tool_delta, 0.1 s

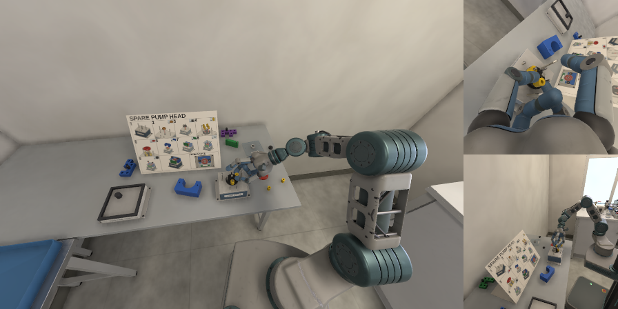R 27 565 381, -82 57 -8, -11 -2 99, 11, tips 0 -16 157, 62 0 158, 0 14 158, 24 0 98. Base. Head 12 49. Camera 1544, 0 75 66, 100 0 0

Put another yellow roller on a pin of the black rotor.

R495500503500500500489t500506497i500500500m500492496r500500500 B500500500
